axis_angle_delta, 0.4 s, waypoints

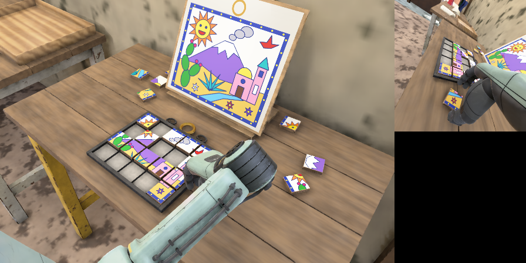R 317 -361 47, 1 0 -100, 99 11 1, 76, tips 20 9 149, 31 104 150, 8 104 150, -13 48 79. Base. Camera -101 -194 674, 69 -25 -68, -34 -94 0

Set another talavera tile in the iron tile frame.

position: 0.1 -0.1 -0.3; rotation: -0.86 0.24 0.46 0.3; gripper: 7.6; thumb: 0.0 0.0 0.0; index: 0.0 0.0 0.0; middle: 0.0 0.0 0.0; ring: 0.0 0.1 -0.1
base: 0.0 0.0 0.0
